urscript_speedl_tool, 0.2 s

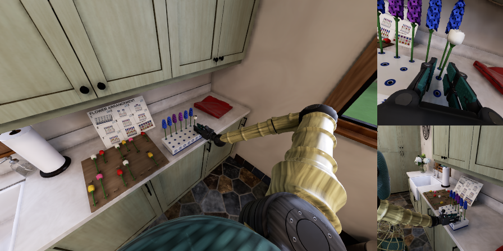R 68 663 770, -63 15 76, 77 0 64, 26. Base. Camera 770, 0 64 77, 100 0 0

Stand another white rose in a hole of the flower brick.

speedl(in_tool([-0.015, -0.164, -0.120, -0.01, -0.37, 0.00]), a=5)
rq_move(196)
set_base([0.000, 0.000, 0.00])
